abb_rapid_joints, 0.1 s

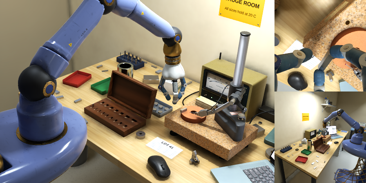R joints -7 48 -22 83 11 51 56, 598 -103 158, 0 -13 -99, 32 -94 13, 33, tips 0 -22 145, 23 11 146, -24 12 146. Torso joints 573. Base. Camera -498 -943 942, 63 60 -48, 70 -71 3
MoveAbsJ [-6.7,47.8,-21.9,83.0,11.0,50.7,56.3], vmax, fine, tool0;
g_MoveTo 33.2;
Set_thumb [0.0,-21.7,144.9];
Set_index [23.3,10.8,145.8];
Set_middle [-23.8,11.7,145.6];
Set_torso [573.3];
Set_base [0.0,0.0,0.0];

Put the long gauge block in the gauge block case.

MoveAbsJ [-13.2,45.5,-21.6,87.6,2.0,48.6,47.9], vmax, fine, tool0;
g_MoveTo 18.7;
Set_thumb [0.0,-21.6,144.9];
Set_index [16.9,10.3,144.0];
Set_middle [-17.2,10.3,143.6];
